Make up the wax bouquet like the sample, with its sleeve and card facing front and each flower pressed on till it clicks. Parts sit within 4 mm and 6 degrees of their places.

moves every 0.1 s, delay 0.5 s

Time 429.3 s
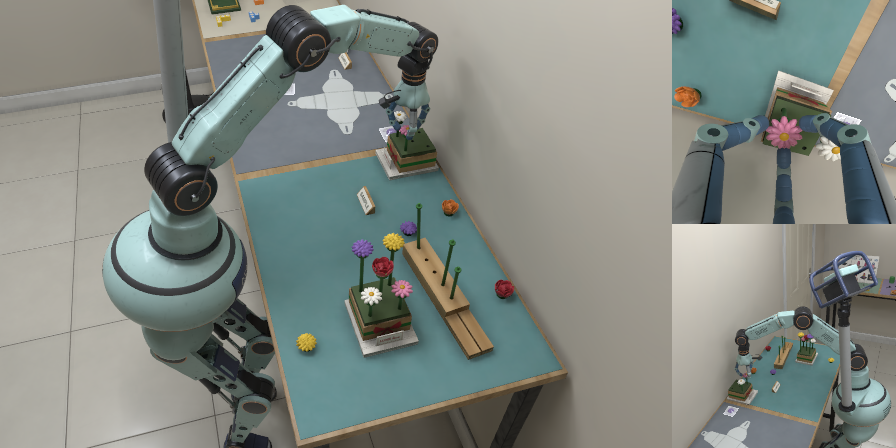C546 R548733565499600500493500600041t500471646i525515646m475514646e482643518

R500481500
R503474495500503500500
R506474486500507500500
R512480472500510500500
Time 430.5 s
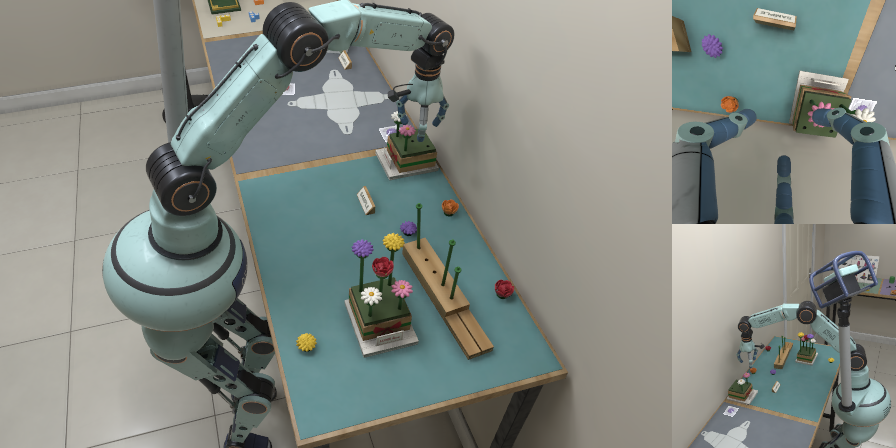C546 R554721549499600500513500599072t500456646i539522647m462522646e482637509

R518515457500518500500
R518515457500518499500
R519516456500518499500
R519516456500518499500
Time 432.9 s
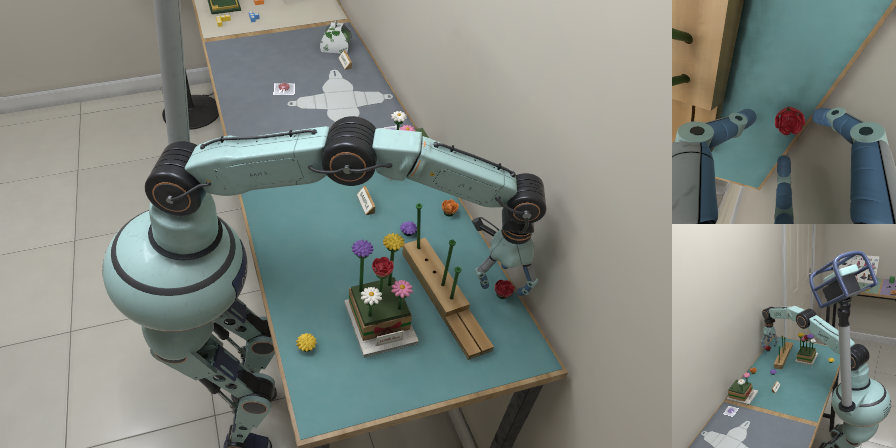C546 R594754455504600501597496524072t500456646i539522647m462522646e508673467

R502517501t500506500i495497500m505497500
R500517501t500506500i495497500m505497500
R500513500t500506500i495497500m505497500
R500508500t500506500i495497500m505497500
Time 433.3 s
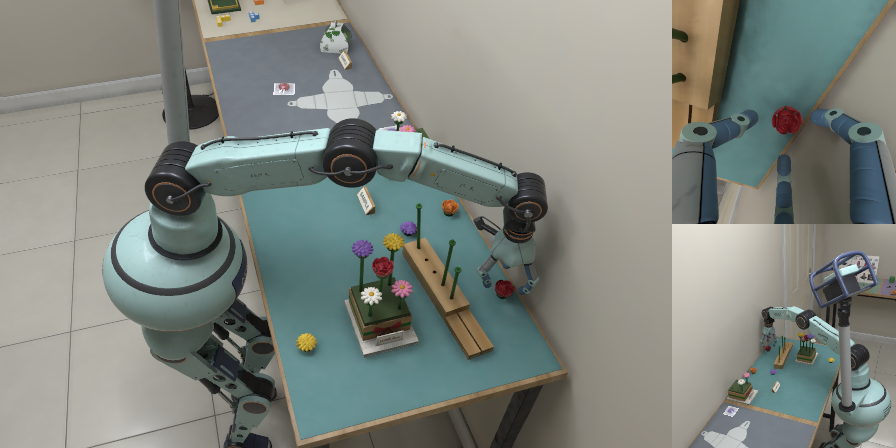C546 R595754455504600501597496524066t500460647i536521647m464521647e508675467

R500504500t500506500i495497500m505497500
Rt500506500i495497500m505497500
Rt500506500i495497500m505497500
Rt500501500i499499500m505497500
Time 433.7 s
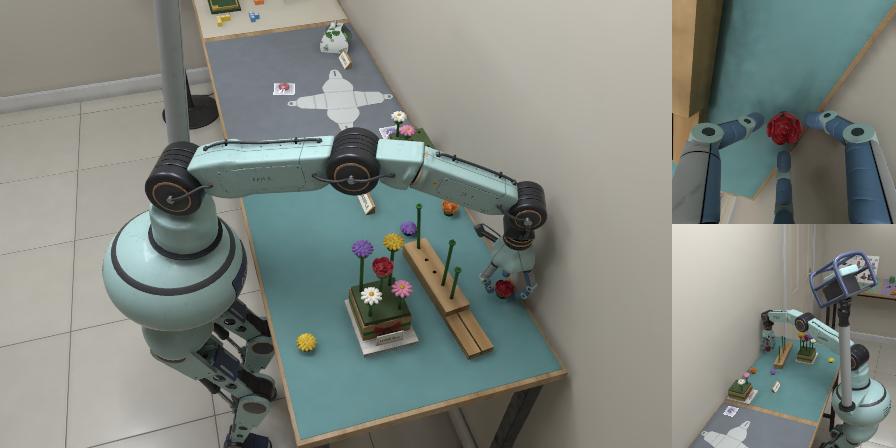C546 R596761456504600501597496524054t500466647i530518647m469518647e510680467

Rt500505498i494496498m506497498
Rt500509496i488493495m511494495
Rm510494495
hold
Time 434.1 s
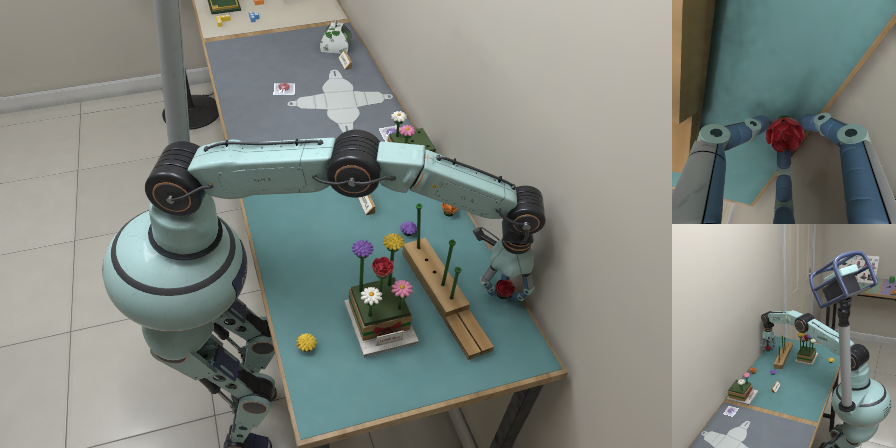C546 R596763456504600501597496524041t500473647i525515647m475515647e510681467

hold
R499489499
R496477499500502500500
R489466496500504500500
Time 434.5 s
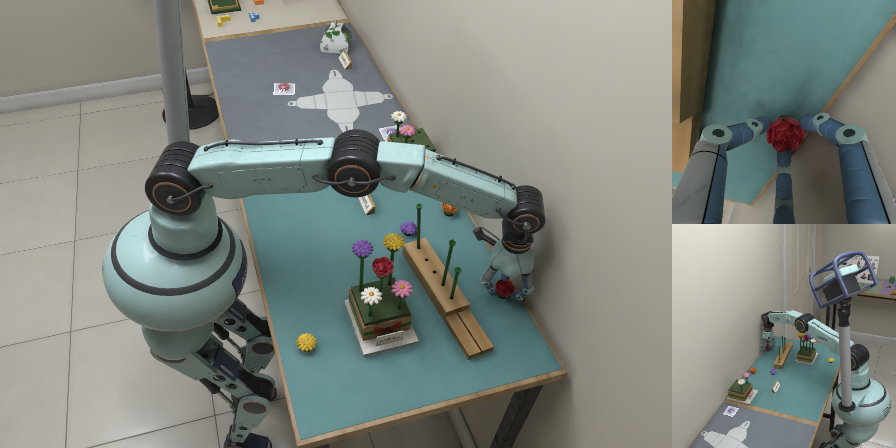C546 R596763456504600501597496524038t500474647i525514647m477514647e510681467

R481460493500506500500
R474458490500507500500
R471461489500508501500t500510496i487492494m512493495
R470462489500508501500t500511496i485491494m513493495
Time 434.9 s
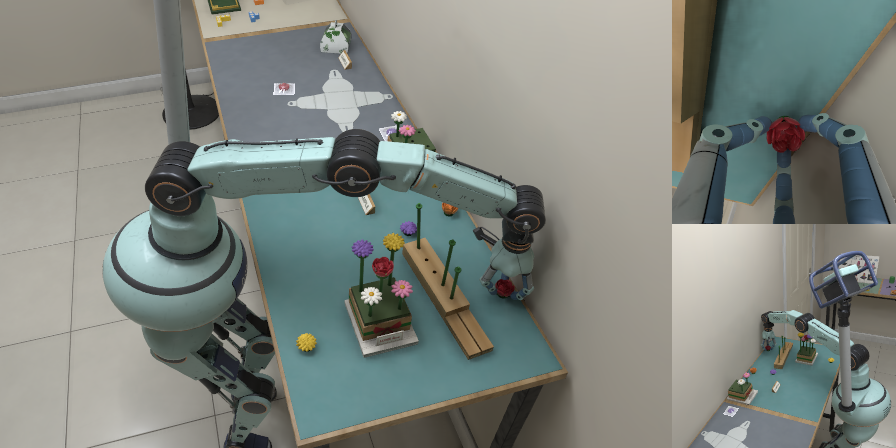C546 R596761456504600501597496524038t500475647i524514647m477514647e510680467

R468463489500508501500i485491493m514492494
R466465488500508501500
R465467488500507501500
R470474490500505501500
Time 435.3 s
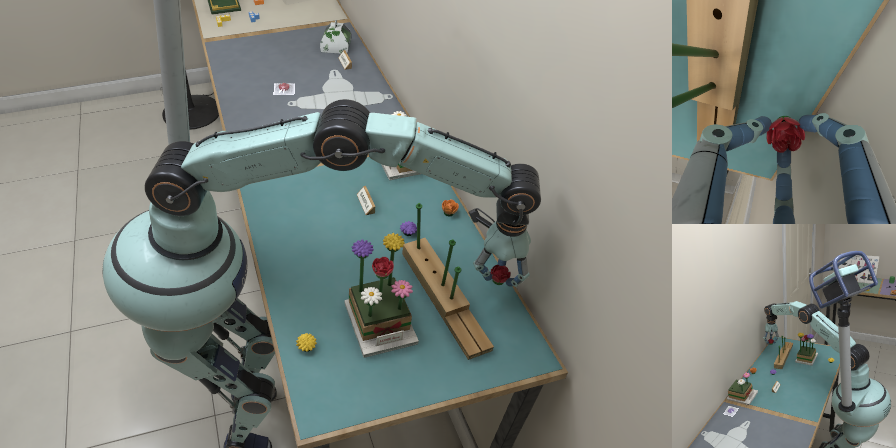C546 R588745453504600501599495516038t500475647i524514647m477514647e503660467

R478482493500503501500
R489492497
R496497498500501501500
R500500499
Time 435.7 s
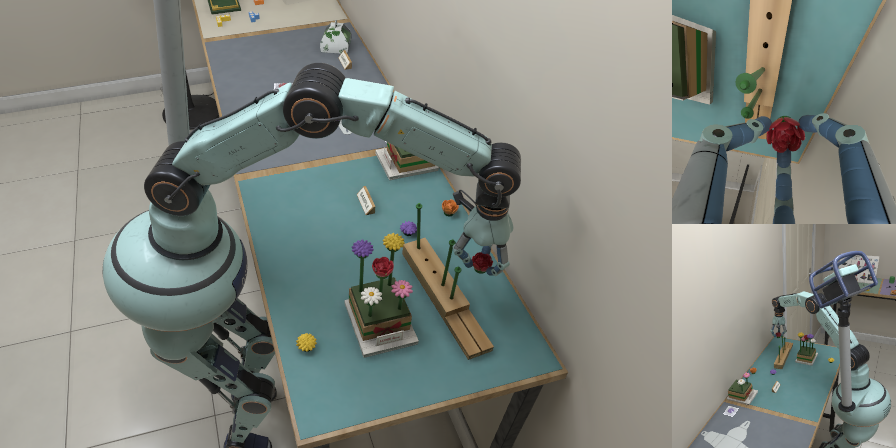C546 R574729448504600500600496504037t500475647i524514647m477513646e490642466

hold
hold
hold
hold
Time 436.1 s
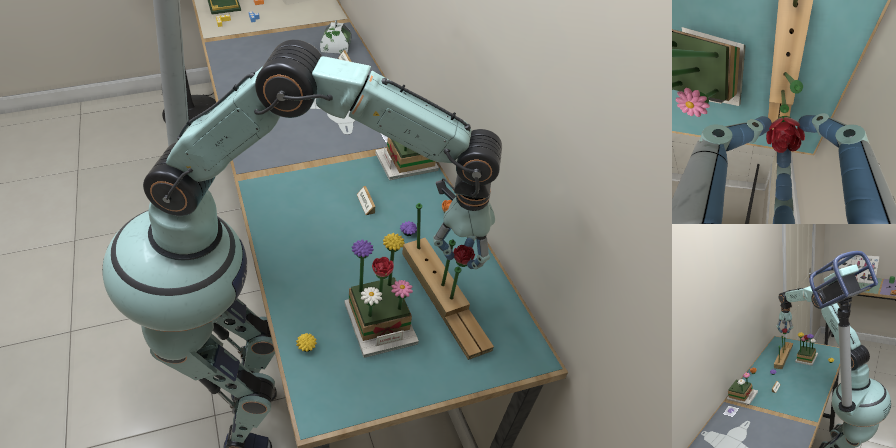C546 R564721445504600500600496499037t500475647i524514647m477513646e482633466

R499500504
R498501507
R498505506
R499510503
R500513501
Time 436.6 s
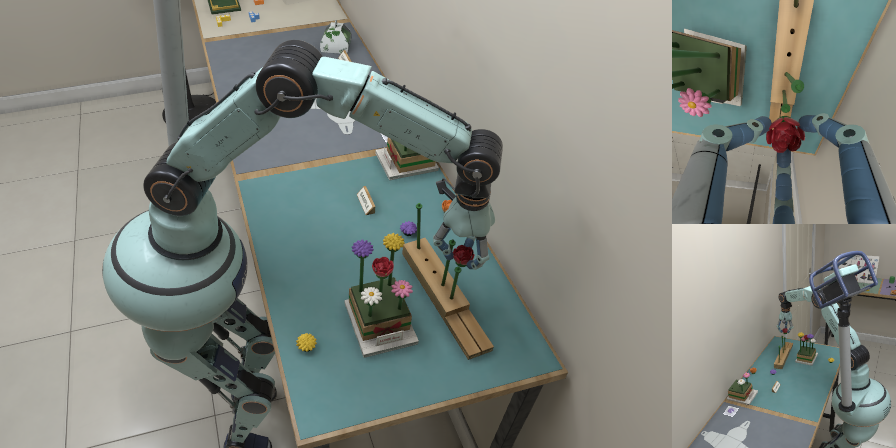C546 R564721445503600500600497498037t500475647i524514647m476513646e482633466

R500513500
R501511500
R501508500
R500505501
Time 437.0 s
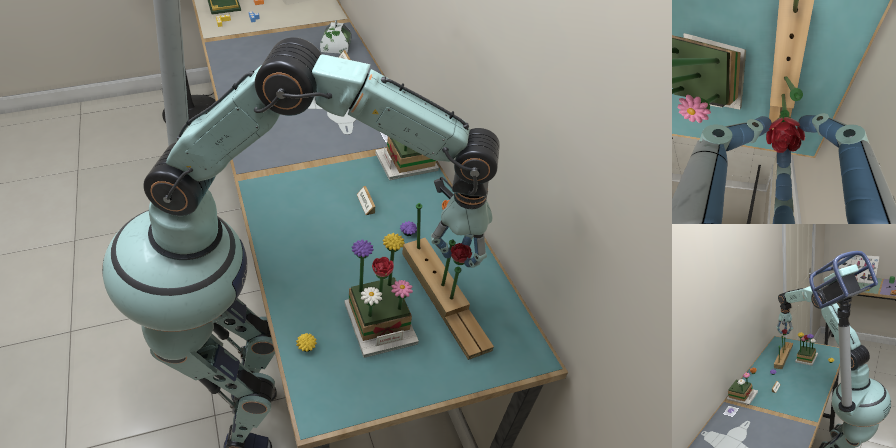C546 R563722447503600500600497498037t500475647i524514647m476513646e482632467

hold
hold
hold
R500501499i486490494m514494494
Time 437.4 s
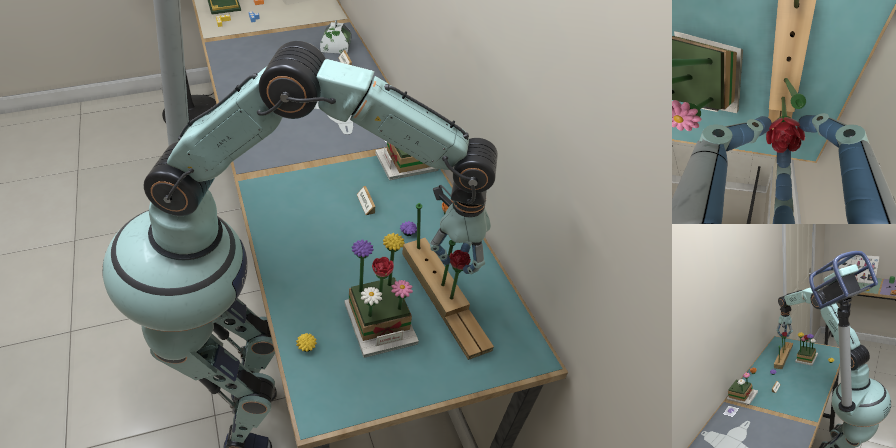C546 R563728447503600500600497498037t500475647i524514647m476513646e483634467

R500502499
R500505499
R500508500
R500510500
R500511500
hold
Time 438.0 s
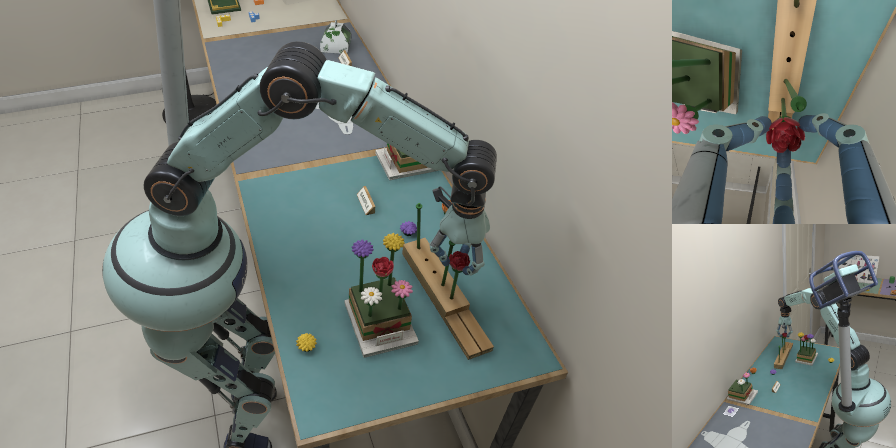C546 R563729447503600500600497498037t500475647i524514647m477513646e483634467

Rt500511496i485492494m513491495
hold
hold
R500498500
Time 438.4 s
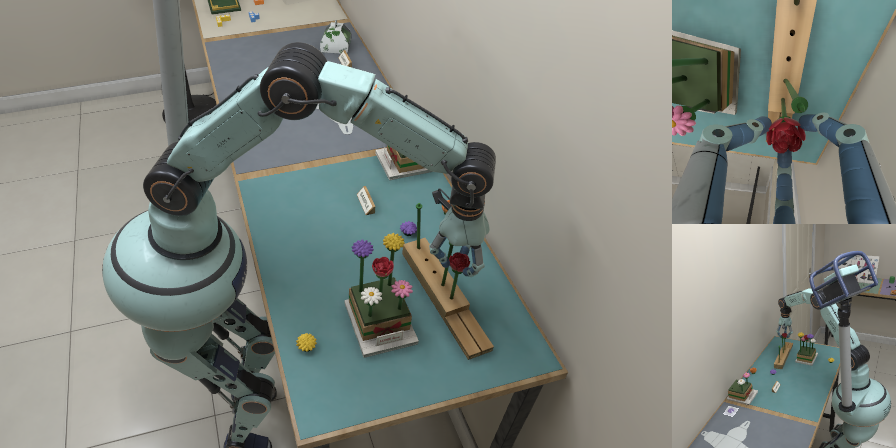C546 R563730447504600500600496498037t500475646i525513647m477514646e484634467

R500484500
R501468501
R501457505t500508497i489494496m509494496
R506463517
R512471530
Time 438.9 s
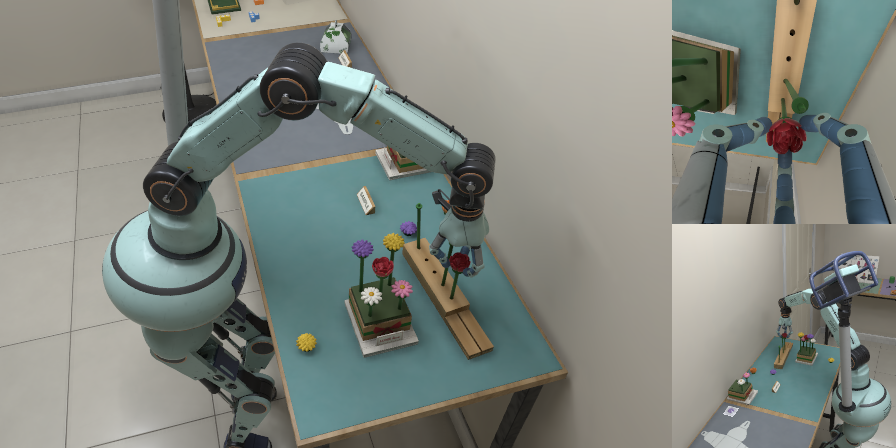C546 R563730447504600500600496498037t500476646i525514646m477514646e484635467

R513481542m510495496
R509488549
R503494551i490493496
R498498552
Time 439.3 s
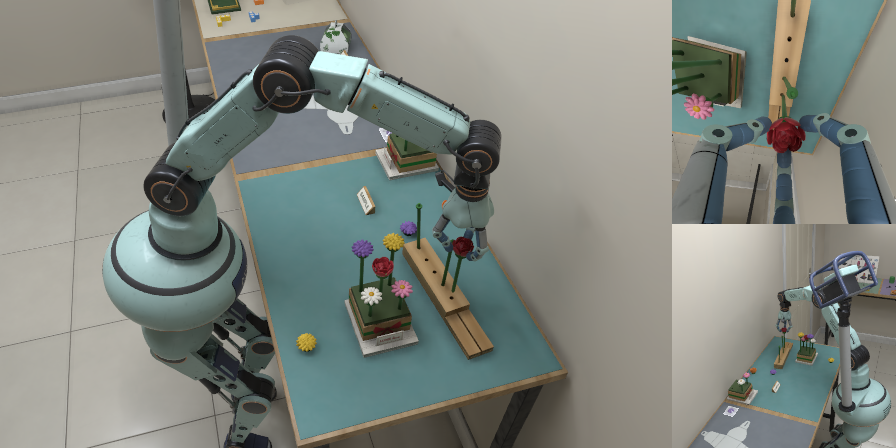C546 R564716449503600500600497498037t500475646i524514646m477514646e481632468

R495500552
R493501553
R493501554
R495500552t500509497i488492496m511494496
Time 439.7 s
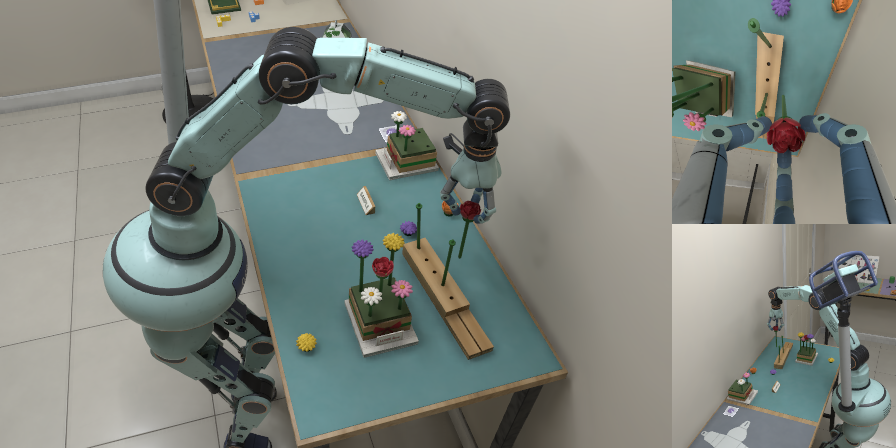C546 R568708468503600499600497498038t500475646i524515646m477514646e482631474

R496499551
R495500552
R495501553
R495501553
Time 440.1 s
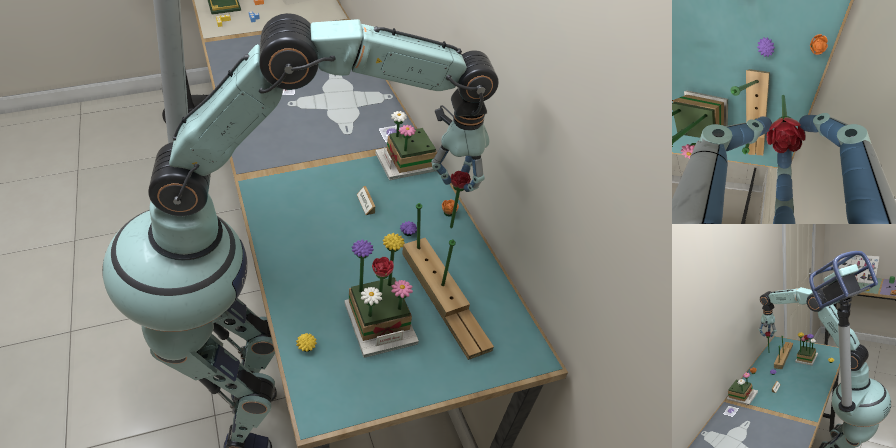C546 R566708491503600499600497498038t500475646i525514646m477514646e480630483

R494501553
R494501553
R495501552
R495501551
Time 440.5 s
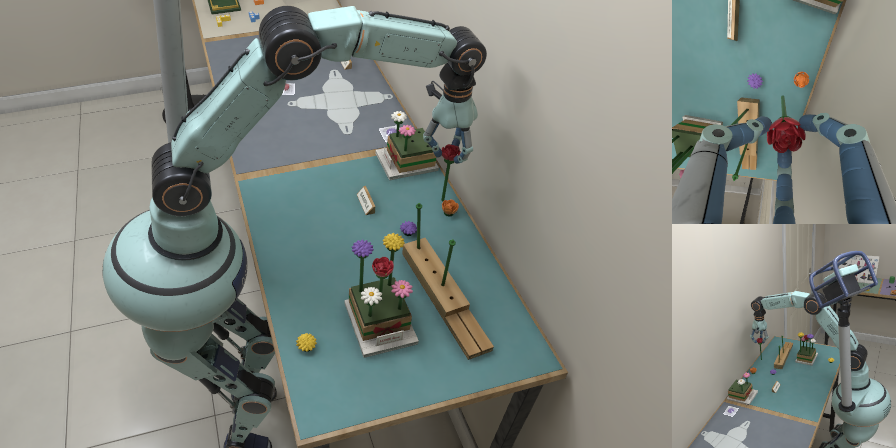C546 R564708514503600499600497498038t500475647i525514647m477514646e480631492

R494501553t500510496i487492495m512493495
R493501552
R490501551i486492494
R486500548
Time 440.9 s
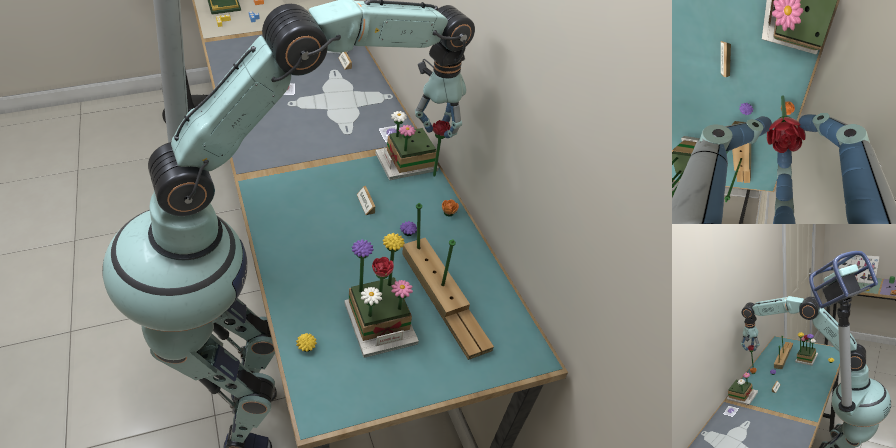C546 R562709537503600499600497498038t500475647i525514647m477514646e481634502

R484500538
R484499527t500511496i486491494m513493495
R490499512
R497500503
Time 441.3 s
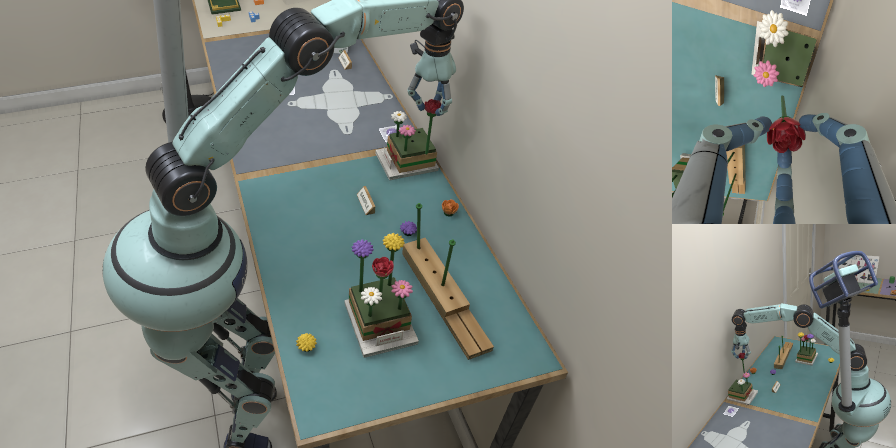C546 R559709560503600499600497498037t500475646i525514647m477514646e484642514

hold
hold
hold
R500499500
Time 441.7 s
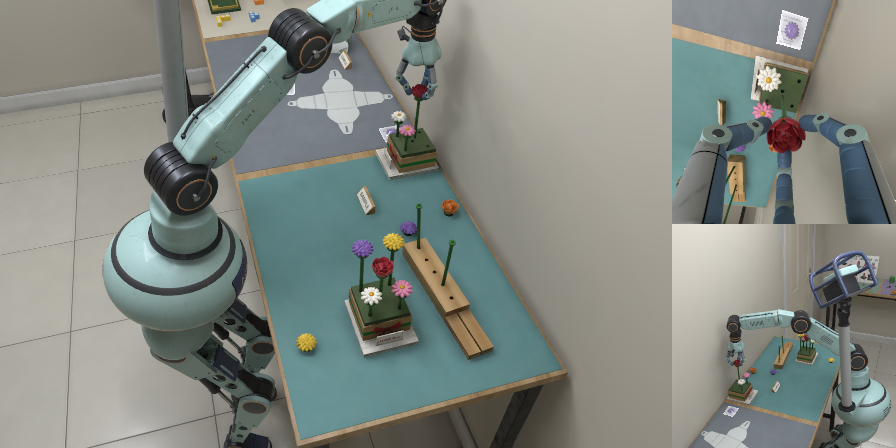C546 R553709575503600499600497498037t500475646i525514647m477514646e483646522

hold
R500500500
hold
hold
R499503500501500500500
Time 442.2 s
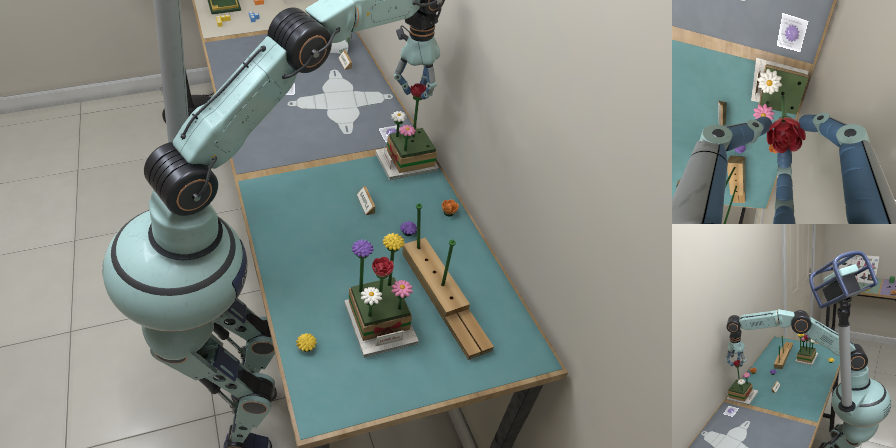C546 R553709575503600499600497498037t500475646i525514647m477514646e482646523

R499507500502500500500
R499509499502500500500
R500509500
R500508500
R500508500
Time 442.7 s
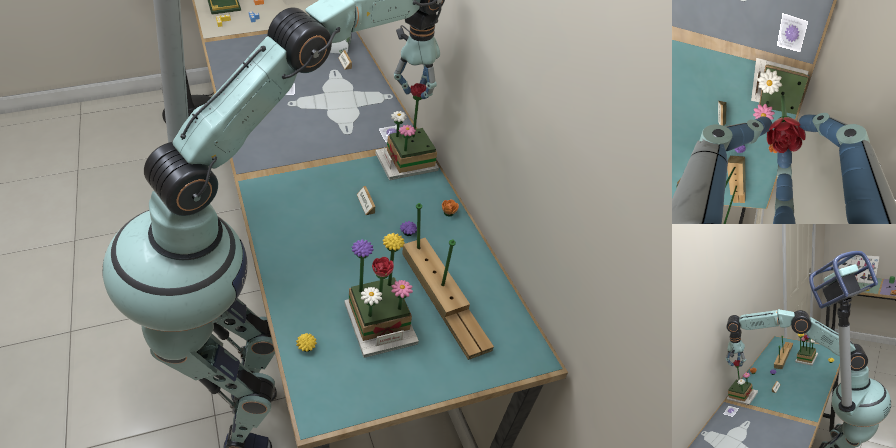C546 R553709575503600500600497498037t500475646i525514647m477514646e482646523

hold
R500501500
hold
hold
